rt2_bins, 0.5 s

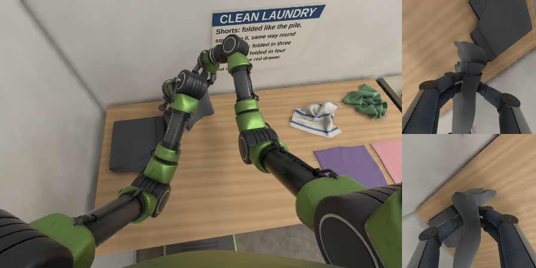R 729 -66 1079, 11 21 -97, -45 -86 -24, 5, tips 0 -9 142, 12 13 145, -12 14 146. L 592 54 1079, 18 6 -98, 64 75 16, 6, tips 0 10 142, 12 -13 145, -12 -14 145. Base. Head -5 60. Camera 102 -6 1705, 50 -4 -87, -9 -100 0

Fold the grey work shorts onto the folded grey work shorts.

0 121 84 128 127 128 113 255 128 128 128 128 128 128 128 128 128 129 92 128 129 128 113 255 128 128 128 128 128 128 128 128 128 129 130 142 128 128
